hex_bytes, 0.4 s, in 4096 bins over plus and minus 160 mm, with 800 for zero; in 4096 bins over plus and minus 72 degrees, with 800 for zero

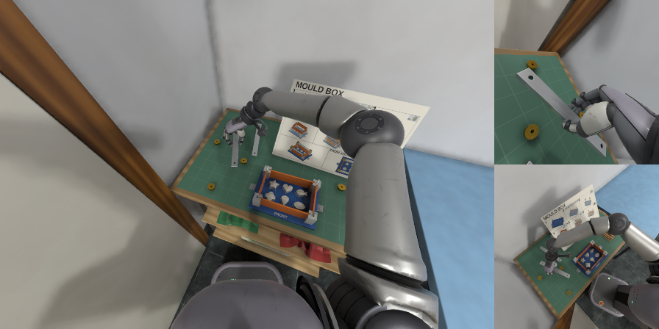R -46 462 432, 0 100 0, -100 0 4, 18, tips 12 22 105, 20 52 106, 5 53 105, -8 34 49. Base. Head 0 54. Camera 1350, 0 81 58, 100 0 0

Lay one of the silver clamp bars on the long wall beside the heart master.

A8146C7FD802803500F648008008008008008008008008007F380C7F6800800800800800
